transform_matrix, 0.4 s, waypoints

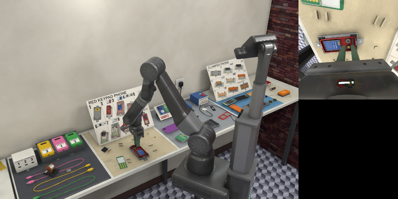R 493 -38 868, 0 0 -100, 89 -46 0, 17. Base. Camera -327 1117 1931, 47 -75 -47, -86 -51 -3
matrix: 0.459 0.889 -0.002 0.493 0.889 -0.459 -0.001 -0.038 -0.002 -0.001 -1.000 0.868; gripper: 0.017
base: 0.000 0.000 0.000

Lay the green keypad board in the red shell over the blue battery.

matrix: 0.556 0.831 -0.004 0.497 0.831 -0.556 -0.002 0.037 -0.004 -0.002 -1.000 0.896; gripper: 0.014
